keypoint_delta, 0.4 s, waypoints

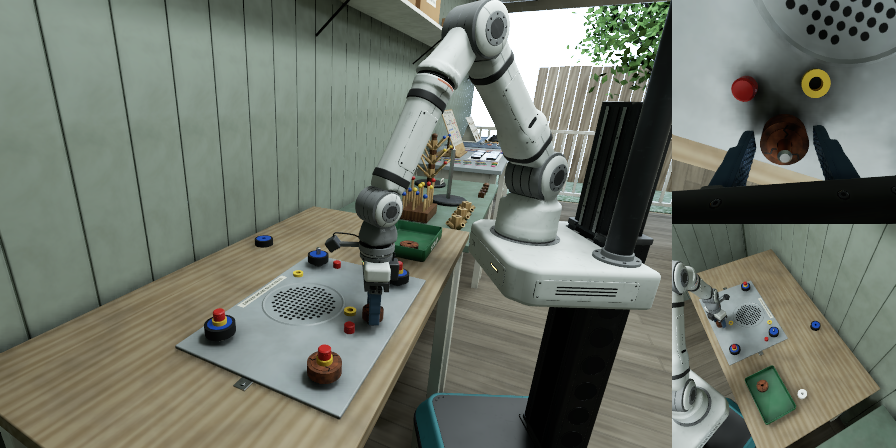R 84 417 672, 0 100 1, 3 -1 100, 55. Base. Camera 448, 1 32 95, 100 -2 0

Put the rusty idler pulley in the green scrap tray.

R500500500501500525499501474 B500500500
